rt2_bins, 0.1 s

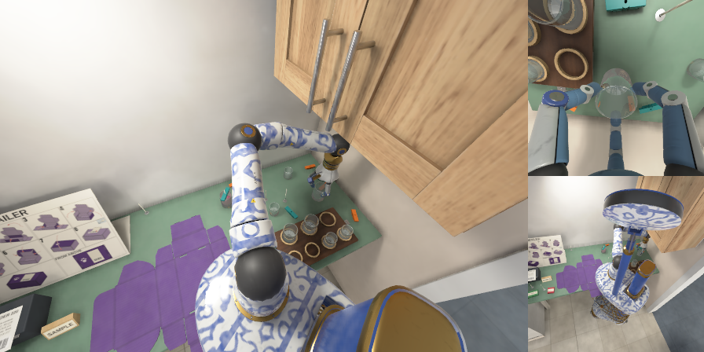R 82 -473 901, 1 -1 -100, 62 -78 1, 52, tips 0 -34 146, 30 18 147, -29 16 146. Base. Head -54 50. Camera -15 88 1593, 38 -52 -77, -81 -59 0

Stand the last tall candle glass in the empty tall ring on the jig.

0 112 139 126 128 128 128 188 128 128 128 128 128 128 128 128 128 128 128 128 128 128
